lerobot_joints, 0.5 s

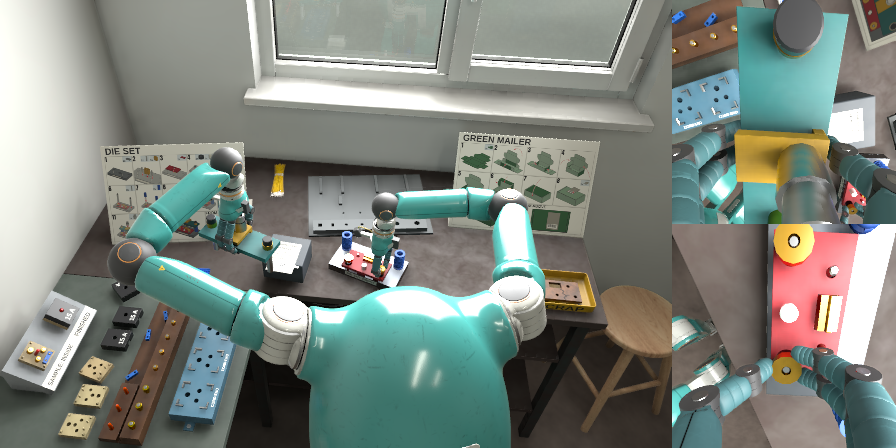R joints 105 45 -78 103 86 -84 109, 466 -41 810, -1 0 -100, 89 -46 -1, 17, tips 0 -17 145, 12 14 146, -12 18 146. L joints 105 94 -61 110 -73 98 11, 455 334 989, 0 -1 -100, 84 -54 1, 65, tips 0 41 145, 12 -41 146, -12 -41 146. Torso joints 395. Base. Camera -543 214 1979, 71 -9 -69, -12 -99 1
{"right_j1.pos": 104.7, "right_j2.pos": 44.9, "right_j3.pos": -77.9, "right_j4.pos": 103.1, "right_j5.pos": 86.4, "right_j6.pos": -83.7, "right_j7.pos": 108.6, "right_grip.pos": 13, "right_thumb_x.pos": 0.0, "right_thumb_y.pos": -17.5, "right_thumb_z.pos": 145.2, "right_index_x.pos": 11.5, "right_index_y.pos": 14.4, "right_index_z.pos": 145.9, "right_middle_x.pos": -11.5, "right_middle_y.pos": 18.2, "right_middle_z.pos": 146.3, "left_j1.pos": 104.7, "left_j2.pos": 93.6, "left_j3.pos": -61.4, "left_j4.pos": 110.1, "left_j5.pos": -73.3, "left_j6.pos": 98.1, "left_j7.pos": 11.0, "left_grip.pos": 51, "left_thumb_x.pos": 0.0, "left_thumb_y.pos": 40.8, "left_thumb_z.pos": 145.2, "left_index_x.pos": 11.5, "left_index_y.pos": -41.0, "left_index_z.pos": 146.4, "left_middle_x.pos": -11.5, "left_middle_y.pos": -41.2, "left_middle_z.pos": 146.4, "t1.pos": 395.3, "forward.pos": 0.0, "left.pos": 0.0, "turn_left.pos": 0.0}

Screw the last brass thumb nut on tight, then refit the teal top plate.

{"right_j1.pos": 103.1, "right_j2.pos": 45.1, "right_j3.pos": -76.1, "right_j4.pos": 103.0, "right_j5.pos": 85.5, "right_j6.pos": -84.9, "right_j7.pos": 165.3, "right_grip.pos": 2, "right_thumb_x.pos": 0.0, "right_thumb_y.pos": -1.4, "right_thumb_z.pos": 138.3, "right_index_x.pos": 11.5, "right_index_y.pos": 4.2, "right_index_z.pos": 142.0, "right_middle_x.pos": -11.5, "right_middle_y.pos": 6.6, "right_middle_z.pos": 142.4, "left_j1.pos": 105.0, "left_j2.pos": 93.6, "left_j3.pos": -61.2, "left_j4.pos": 110.2, "left_j5.pos": -73.1, "left_j6.pos": 98.5, "left_j7.pos": 11.3, "left_grip.pos": 40, "left_thumb_x.pos": 0.0, "left_thumb_y.pos": -5.3, "left_thumb_z.pos": 127.6, "left_index_x.pos": 11.5, "left_index_y.pos": -1.1, "left_index_z.pos": 135.4, "left_middle_x.pos": -11.5, "left_middle_y.pos": -0.3, "left_middle_z.pos": 133.5, "t1.pos": 396.2, "forward.pos": 0.0, "left.pos": 0.0, "turn_left.pos": 0.0}
